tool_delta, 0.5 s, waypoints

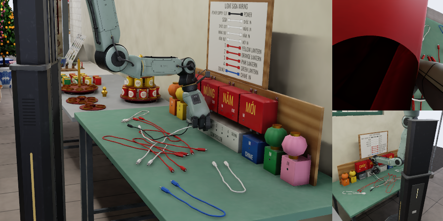R 156 507 1839, 6 89 46, 34 41 -85, 12, tips 22 35 129, 23 77 131, 8 53 84, -13 49 76. Base. Camera 546, 0 23 97, 100 -2 0

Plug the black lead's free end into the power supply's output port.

R459470465499491481497t500502499i500500500m500499505r500500504 B500500500
